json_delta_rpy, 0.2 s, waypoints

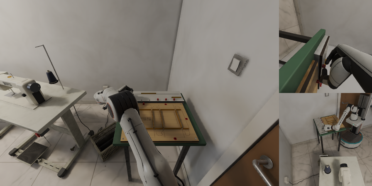R 756 -141 844, -32 -83 -46, 92 -39 6, 8, tips 25 45 154, 25 88 157, 9 61 102, -14 57 92, -30 54 81. Base. Head -23 36. Camera 23 123 1473, 74 -32 -59, -39 -92 0

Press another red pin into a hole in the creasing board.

{"arm": {"position": {"x": 1.6, "y": 4.6, "z": 15.0}, "thumb": {"thumb_x": 0.1, "thumb_y": 0.0, "thumb_z": 0.0}, "index": {"index_x": -0.2, "index_y": -0.3, "index_z": -0.2}, "middle": {"middle_x": 0.0, "middle_y": 0.0, "middle_z": 3.0}, "ring": {"ring_x": 0.0, "ring_y": 0.1, "ring_z": 2.1}, "little": {"little_x": 0.0, "little_y": 0.0, "little_z": 2.0}}, "base": {"forward": -0.1, "left": 0.0, "turn_left": 0.0}}
